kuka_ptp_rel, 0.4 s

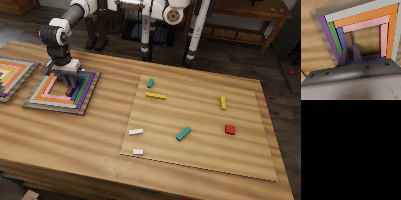R joints 89 95 -88 90 -85 88 -2, 662 -381 53, 8 1 -100, 6 -100 -1, 16. Torso joints 577. Base. Camera 1125 13 641, -61 -6 -79, -17 98 6

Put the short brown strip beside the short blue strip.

PTP_REL {A1 -0.29, A2 -0.25, A3 -0.87, A4 -0.18, A5 -0.18, A6 0.29, A7 0.04}
GRIP(8.6)
